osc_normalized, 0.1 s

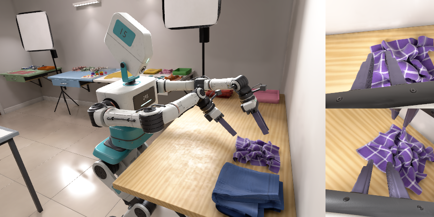R 584 88 857, 60 25 -76, 53 -84 14, 31. L 729 132 870, 51 -5 -86, 4 -100 8, 28. Base. Camera 741 -829 1369, -47 80 -38, 87 48 -8

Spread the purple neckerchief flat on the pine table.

[0.009, 0.090, -0.032, 0.051, 0.007, -0.061, 0.52, 0.041, 0.016, -0.042, 0.030, -0.003, -0.069, 0.57, 0.000, 0.000, 0.000]
